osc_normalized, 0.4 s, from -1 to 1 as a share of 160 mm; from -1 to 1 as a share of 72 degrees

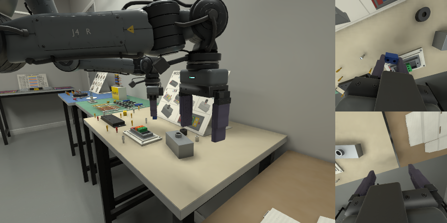R 269 -369 155, 0 0 -100, -14 -99 0, 94. L 402 25 87, 0 0 -100, -56 -83 0, 35. Base. Camera 2 -600 280, 59 77 -25, 79 -61 -2

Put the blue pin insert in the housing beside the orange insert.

[0.000, 0.000, 0.000, 0.000, 0.000, 0.000, -1.00, -0.154, 0.024, 0.029, 0.000, -0.001, -0.225, 0.46, 0.000, 0.000, 0.000]
